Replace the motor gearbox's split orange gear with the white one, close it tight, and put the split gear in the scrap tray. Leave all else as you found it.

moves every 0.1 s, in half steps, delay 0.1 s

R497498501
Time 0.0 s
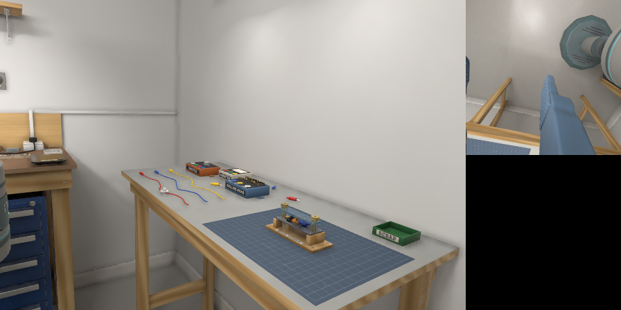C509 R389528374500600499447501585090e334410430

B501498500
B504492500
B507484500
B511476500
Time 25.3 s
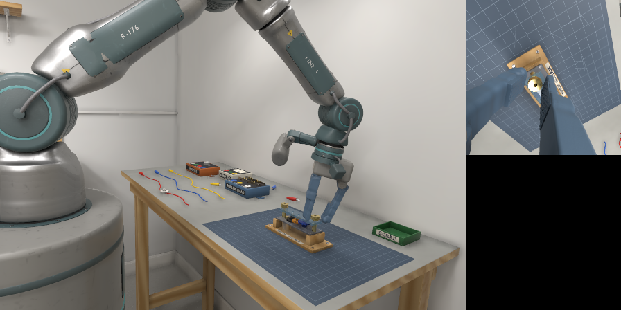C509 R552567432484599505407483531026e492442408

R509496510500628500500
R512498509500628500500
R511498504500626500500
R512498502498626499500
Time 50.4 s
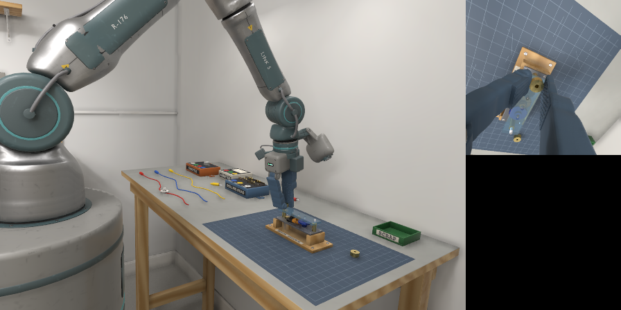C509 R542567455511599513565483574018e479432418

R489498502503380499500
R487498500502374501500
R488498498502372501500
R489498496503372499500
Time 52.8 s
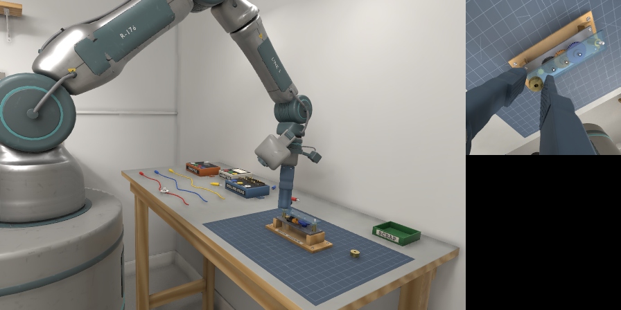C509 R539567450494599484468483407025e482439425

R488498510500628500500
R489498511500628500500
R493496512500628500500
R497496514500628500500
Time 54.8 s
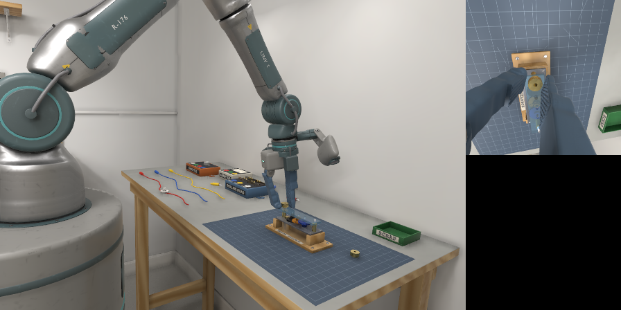C509 R544567454517599503597483516025e477432420

R494500487498610499475
R495498492498576499500
R495498496500534500500
hold
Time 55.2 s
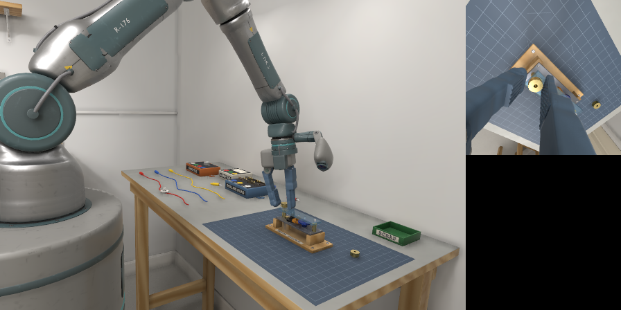C509 R543567452515599492585483451025e478434423

hold
hold
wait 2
R499496502500452500500
R500498506500406500500
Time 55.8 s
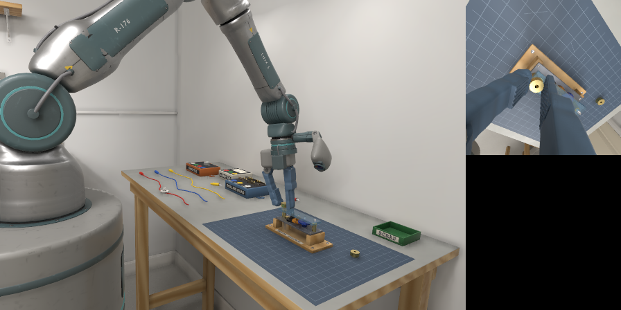C509 R543567452515599491584483448019e478434423

R498498510502386501500
R496496509502392501500
R497496507502396501500
R495496507501396498500
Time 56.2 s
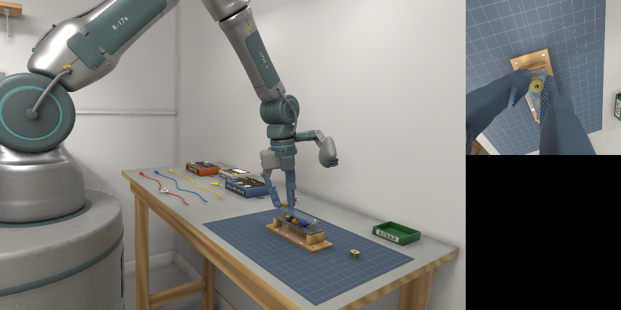C509 R543567454517599503598483513019e477432421

R493496506501396498500
R492496505501396498500
R492496505503394499500
R490496505502388501500
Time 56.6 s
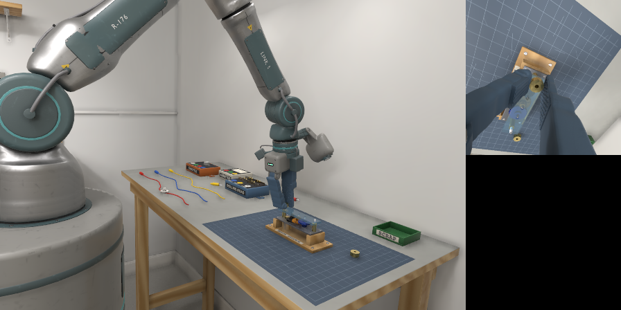C509 R542567455511599513565483574019e479432418

R489496502502380501500
R487496500503374499500
R488496498503372499500
R489496496503372499500
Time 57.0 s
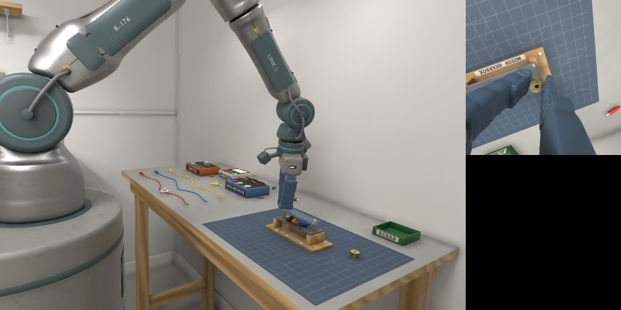C509 R540567456498599517491483598019e482434417

R489496494502370501500
R490496492502370501500
R493496491502370501500
R495496490502372501500
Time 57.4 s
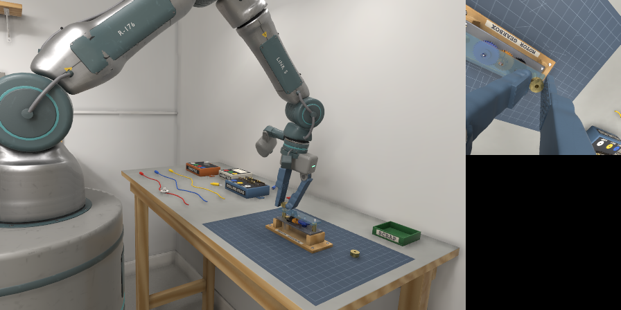C509 R538567455487599511424483563019e485438419

R498496489502372501500
R502498490502370501500
R504498491502370501500
R505498491502370501500
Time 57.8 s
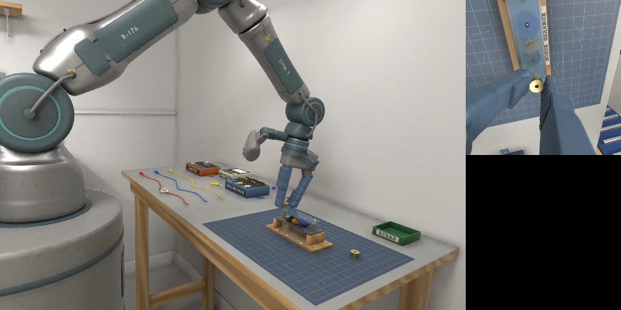C509 R538567452484599495406483470019e485440422

R507498492502372501500
R508498495502372501500
R510498497503372499500
R507498498501398498510
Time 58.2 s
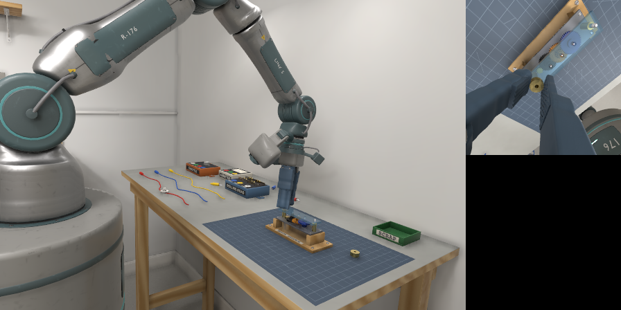C509 R539567450493598484464483408019e483440425

R502498501500444500506
hold
hold
R496498500501528498500
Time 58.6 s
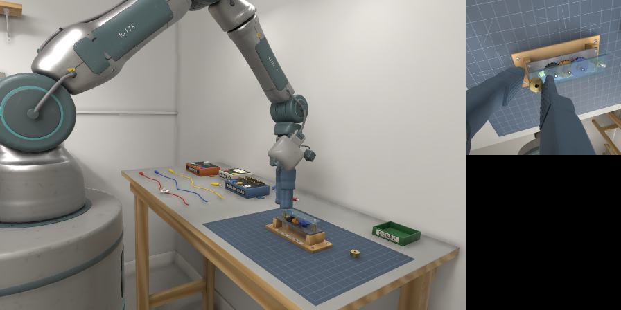C509 R541567450501598483510483402026e481438425

R490496498501576498500
R485496499500614500500
R484496503499628502500
R485498507499630502500
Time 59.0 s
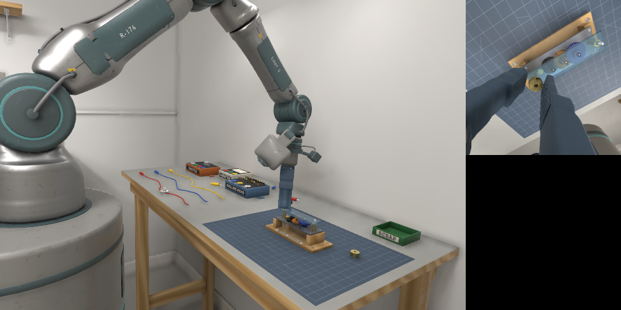C509 R539567450495599484468483407025e482439425

R488496510500628500500
R489496511500628500500
R493496512499628502500
R497498514499628502500
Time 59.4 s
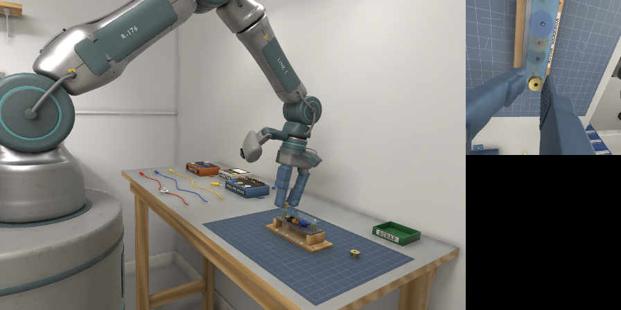C509 R537566452484599494407483467025e484440422

R501498515500628500500
R504498512500628500500
R507496511500628500500
R510498508500626500500
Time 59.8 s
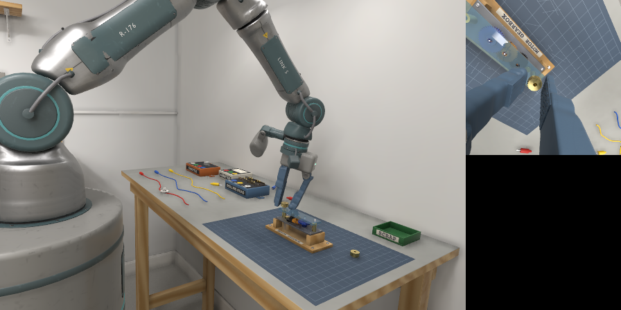C509 R537567455485598509416483552025e484438419

R512498509498626499500
R511498504498628499500
R513498500498628499500
R512498496499624497500
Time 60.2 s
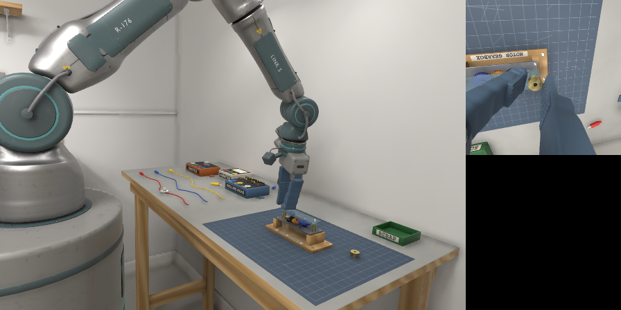C509 R540567457497599517488483598025e482435417

R510496495499614497500
R507496494498608499500
R507496492500606500500
R506498489498604499500
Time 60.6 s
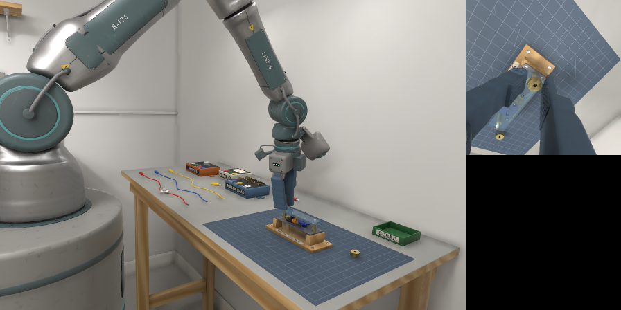C509 R542566456511599513563483576025e479432418

R502498488498602499500
R502498488498602499500
R500498487498604499500
R496498488498610499500
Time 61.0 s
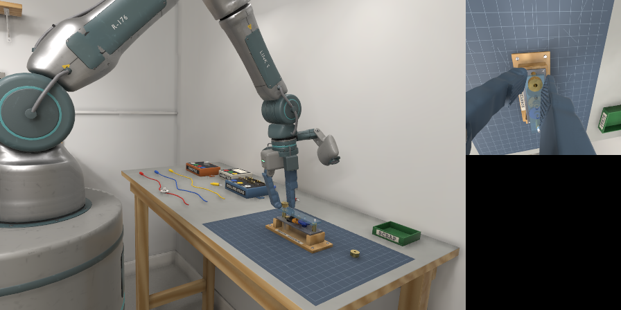C509 R544567454517599503597483516025e477432420

R493498489498610499475
R495498492498576499500
R495500496
R497498497500506500500
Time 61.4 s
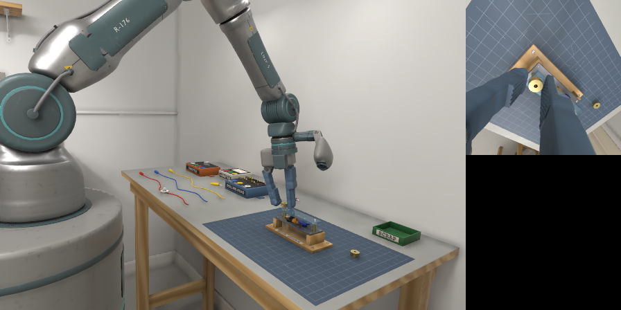C509 R543567452515599492585483451019e477434423

R499498497
hold
hold
R501498503500452500500
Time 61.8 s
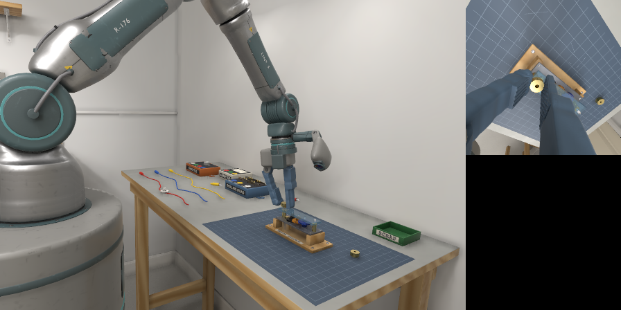C509 R543567452515599491584483448018e477434423

R502498507500406500500
R501498509503386499500
R499498508503392499500
R497498507503396499500
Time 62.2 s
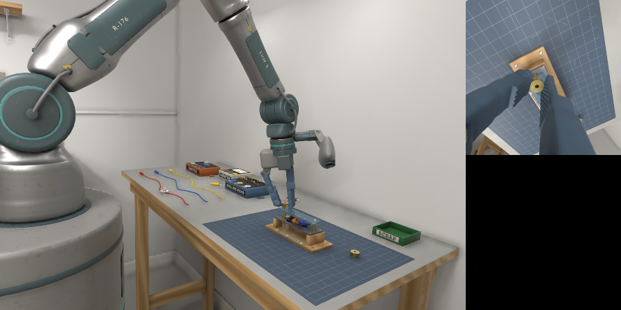C509 R543567453517599499598483495018e477433421

R495498507500398500500
R495498507501398498500
R493498506501396498500
R492498505503394499500
